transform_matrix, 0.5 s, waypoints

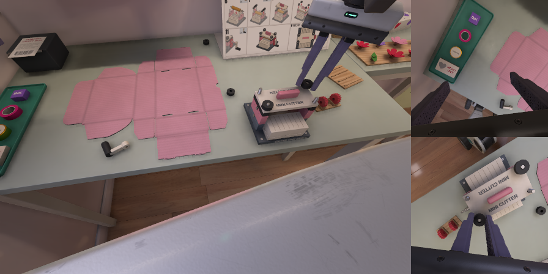R 375 -371 109, 0 0 -100, 75 66 0, 24. L 550 300 218, 0 0 -100, 50 -87 0, 128. Base. Head -20 57. Camera 136 -23 389, 51 -18 -84, -33 -94 0
right matrix: -0.660 0.751 0.002 0.375 0.751 0.660 -0.003 -0.371 -0.003 0.000 -1.000 0.109; gripper: 0.024
left matrix: 0.867 0.498 0.000 0.550 0.498 -0.867 -0.001 0.300 -0.001 0.001 -1.000 0.218; gripper: 0.128
base: 0.000 0.000 0.000
head: -0.340 0.995

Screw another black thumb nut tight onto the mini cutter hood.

right matrix: 0.404 0.915 0.002 0.375 0.915 -0.404 -0.001 -0.371 0.000 0.002 -1.000 0.110; gripper: 0.001
left matrix: 0.867 0.498 0.000 0.550 0.498 -0.867 -0.001 0.299 -0.001 0.001 -1.000 0.218
head: -0.328 0.986
